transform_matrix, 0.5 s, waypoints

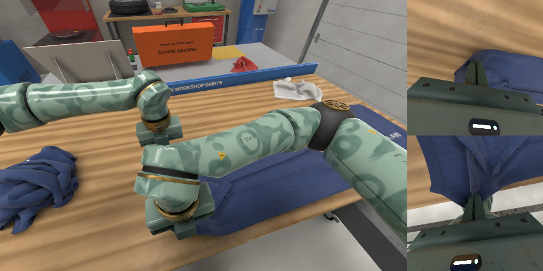R 270 39 945, -2 -1 -100, 30 -96 1, 3. L 472 115 940, 0 -1 -100, 30 -95 1, 2. Base. Head 0 46. Camera 163 0 1334, 70 0 -72, 0 -100 0
right matrix: 0.955 0.296 -0.016 0.270 0.296 -0.955 -0.014 0.039 -0.019 0.009 -1.000 0.945; gripper: 0.003
left matrix: 0.954 0.301 0.001 0.472 0.301 -0.954 -0.006 0.115 -0.001 0.006 -1.000 0.940; gripper: 0.002
base: 0.000 0.000 0.000
head: 0.000 0.799

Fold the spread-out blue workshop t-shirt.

right matrix: 0.952 0.305 -0.015 0.269 0.304 -0.952 -0.012 0.008 -0.018 0.006 -1.000 0.994; gripper: 0.000
left matrix: 0.957 0.289 0.010 0.490 0.289 -0.957 -0.008 0.090 0.007 0.010 -1.000 0.990; gripper: 0.000
